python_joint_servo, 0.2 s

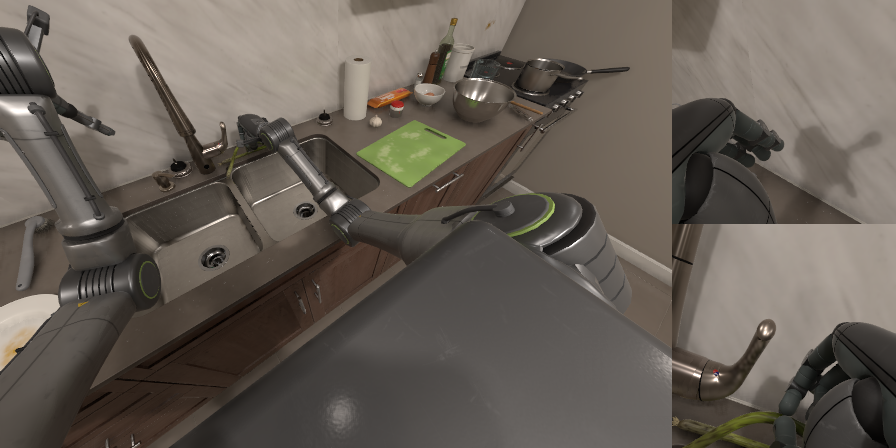R joints 42 11 81 8 -52 21, 899 -203 995, 52 22 -82, 85 -12 51, 0, tips 21 47 128, 22 67 130, 8 53 80, -12 50 70, -26 48 64. L joints 63 -1 100 -30 -109 60, 794 142 1224, 55 -17 -81, -55 -81 -21, 114, tips 18 13 147, 25 -124 148, 5 -124 149, -15 -125 145, -33 -123 122. Torso joints 741. Camera 118 -44 1462, 49 -36 -79, -59 -81 0
right.servo_j([0.736, 0.191, 1.418, 0.137, -0.908, 0.375])
right.gripper.move(0.000)
right.move_thumb(0.021, 0.047, 0.128)
right.move_index(0.022, 0.067, 0.130)
right.move_middle(0.008, 0.053, 0.080)
right.move_ring(-0.012, 0.050, 0.070)
right.move_little(-0.026, 0.048, 0.064)
left.servo_j([1.094, -0.024, 1.747, -0.531, -1.902, 1.050])
left.gripper.move(0.114)
left.move_thumb(0.018, 0.013, 0.147)
left.move_index(0.025, -0.124, 0.148)
left.move_middle(0.005, -0.124, 0.149)
left.move_ring(-0.015, -0.125, 0.145)
left.move_little(-0.033, -0.123, 0.122)
torso.move(0.741)

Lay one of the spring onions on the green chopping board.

right.servo_j([0.741, 0.204, 1.422, 0.150, -0.918, 0.375])
right.move_thumb(0.021, 0.049, 0.127)
right.move_index(0.023, 0.063, 0.128)
right.move_middle(0.008, 0.053, 0.079)
right.move_ring(-0.012, 0.050, 0.071)
right.move_little(-0.025, 0.048, 0.064)
left.servo_j([1.095, -0.025, 1.746, -0.531, -1.902, 1.050])
